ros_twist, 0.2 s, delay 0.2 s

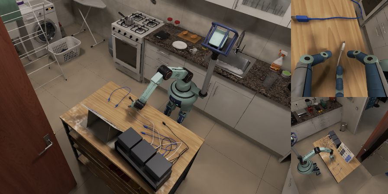R 469 -233 49, -34 -54 -77, -84 55 -2, 46, tips 0 -31 146, 27 15 147, -27 16 147. Base. Camera 1480 641 1574, -56 -41 -72, -64 77 6

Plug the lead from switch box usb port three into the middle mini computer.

twist: {linear: {x: -0.077, y: -0.079, z: -0.029}, angular: {x: -0.07, y: 0.02, z: -0.26}}
gripper: {position: 0.037}
thumb: {thumb_x: 0.000, thumb_y: 0.021, thumb_z: 0.001}
index: {index_x: -0.021, index_y: -0.015, index_z: 0.000}
middle: {middle_x: 0.019, middle_y: -0.015, middle_z: 0.001}
cmd_vel: {linear: {x: 0.000, y: 0.000}, angular: {z: 0.00}}
